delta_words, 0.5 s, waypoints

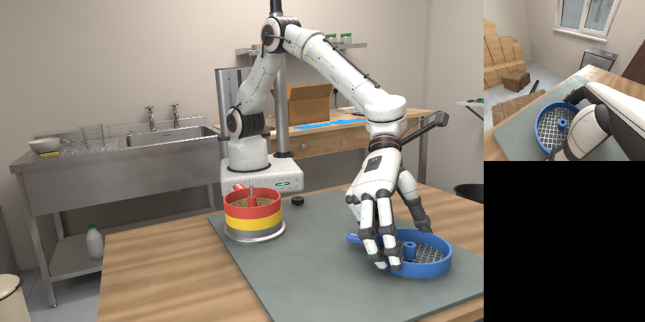R 290 342 584, 26 91 -33, -78 0 -63, 128, tips 21 -5 178, 34 144 178, 9 145 178, -14 57 88, -30 57 79. Base. Camera 379, -2 25 97, 100 8 0

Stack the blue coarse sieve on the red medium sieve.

R left 62 up 77 away 37 tipaway 0 close 15t501541501i498474504m499476501r499502492l500502494 B500500500
